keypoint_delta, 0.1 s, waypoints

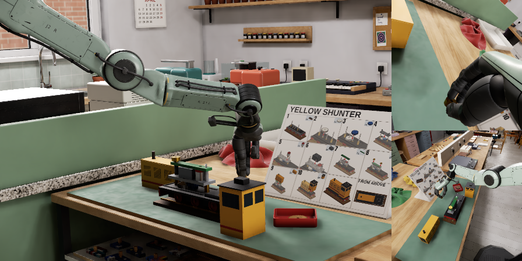R 123 430 1819, 1 100 5, 9 -5 100, 8, tips 21 43 148, 30 68 149, 8 72 151, -13 49 73. Camera 532, -1 17 99, 100 4 0

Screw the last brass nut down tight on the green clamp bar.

R498515502498499508508499491t499506499i500498500m500495498r500501498
